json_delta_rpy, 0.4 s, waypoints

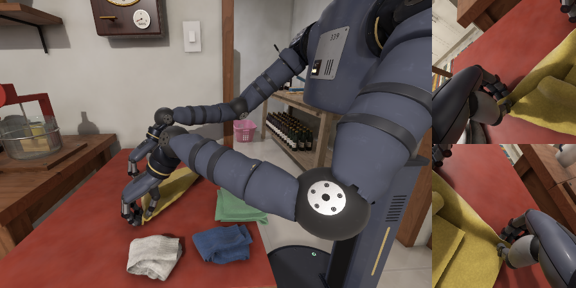R 661 -70 814, -2 -2 -100, 85 53 -2, 4, tips 17 43 120, 20 61 124, 4 63 124, -12 61 122, -28 63 109. L 600 122 814, -4 0 -100, -99 -10 4, 4, tips 17 -42 120, 21 -59 124, 4 -62 124, -12 -60 121, -28 -62 110. Base. Camera 417 548 1161, -1 -94 -35, -100 2 -3

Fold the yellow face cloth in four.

{"right": {"position": {"x": -4.0, "y": -3.4, "z": -4.0}, "rotation": {"roll": -0.5, "pitch": 0.6, "yaw": 0.0}, "grip": 0.00, "thumb": {"thumb_x": 0.1, "thumb_y": 8.6, "thumb_z": -2.9}, "index": {"index_x": 0.2, "index_y": -8.5, "index_z": -1.9}, "middle": {"middle_x": 0.8, "middle_y": -5.0, "middle_z": -1.0}, "ring": {"ring_x": 0.0, "ring_y": -2.1, "ring_z": 0.0}, "little": {"little_x": 0.8, "little_y": -2.7, "little_z": 0.0}}, "left": {"position": {"x": -4.9, "y": -0.6, "z": -4.9}, "rotation": {"roll": 0.2, "pitch": 0.5, "yaw": 0.0}, "grip": 0.00, "thumb": {"thumb_x": 0.0, "thumb_y": -8.4, "thumb_z": -2.6}, "index": {"index_x": -1.1, "index_y": 8.6, "index_z": -2.3}, "middle": {"middle_x": 0.0, "middle_y": 3.5, "middle_z": -1.0}, "ring": {"ring_x": 0.0, "ring_y": 2.6, "ring_z": 0.0}, "little": {"little_x": 0.0, "little_y": 3.0, "little_z": 0.0}}, "base": {"forward": -0.1, "left": 0.0, "turn_left": 0.0}}
